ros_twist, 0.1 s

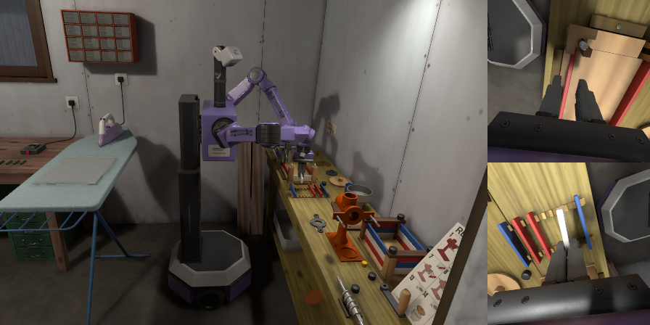R 454 -234 108, 1 0 -100, -99 14 -1, 6. L 436 43 78, 0 0 -100, 100 0 0, 24. Base. Camera 11 -1675 760, 10 92 -38, 100 -9 4

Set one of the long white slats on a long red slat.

right_twist: {linear: {x: 0.015, y: 0.110, z: 0.067}, angular: {x: 0.00, y: -0.01, z: -0.70}}
right_gripper: {position: 0.000}
left_twist: {linear: {x: 0.012, y: 0.115, z: 0.139}, angular: {x: 0.00, y: 0.00, z: 0.00}}
left_gripper: {position: 0.024}
cmd_vel: {linear: {x: 0.000, y: 0.000}, angular: {z: 0.00}}
